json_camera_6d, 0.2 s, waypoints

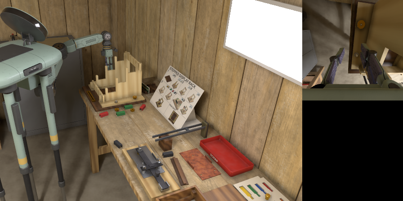R -333 -261 2324, 1 91 42, 49 36 -79, 46. Base. Camera 1051, 4 -88 -48
{"arm": {"position": [-0.333, -0.261, 2.324], "rotation": [0.869, -0.216, 0.445, 0.494, 0.364, -0.789], "gripper": 0.046}, "base": [0.000, 0.000, 0.000]}

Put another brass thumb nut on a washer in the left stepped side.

{"arm": {"position": [-0.374, -0.278, 2.291], "rotation": [0.794, -0.250, 0.554, 0.608, 0.336, -0.719], "gripper": 0.046}, "base": [0.000, 0.000, 0.000]}
